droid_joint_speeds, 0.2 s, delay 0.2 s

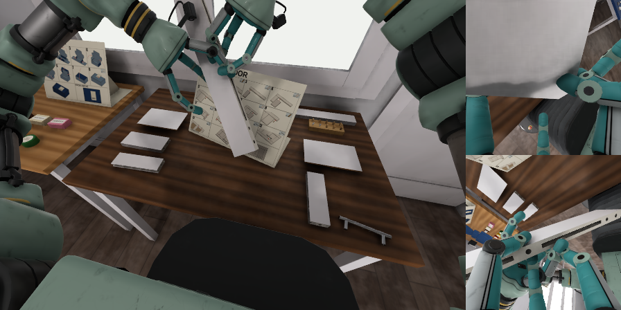R joints 110 1 -69 61 -101 116 13, 476 132 382, -16 47 -87, -94 -34 -1, 36, tips 0 -31 149, -2 26 144, -19 -11 143. L joints 98 55 -64 108 -89 92 -57, 465 157 335, 17 -67 -72, -6 -74 67, 105, tips 0 59 147, 53 -30 147, -53 -31 147. Torso joints 276. Base. Head 13 48. Camera 103 20 530, 65 15 -75, 23 -97 0

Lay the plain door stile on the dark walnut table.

[-0.05, -0.02, 0.00, -0.11, 0.05, 0.07, 0.31, 0.86, 0.000, 0.000, 0.000, -0.003, 0.005, 0.001, 0.000, 0.000, 0.000, 0.00, 0.00, 0.00, 0.00, 0.00, 0.00, 0.00, 0.17, 0.000, 0.029, 0.002, 0.000, 0.000, 0.000, 0.000, 0.000, 0.000, 0.000, 0.000, 0.000, 0.00, 0.00, 0.00]
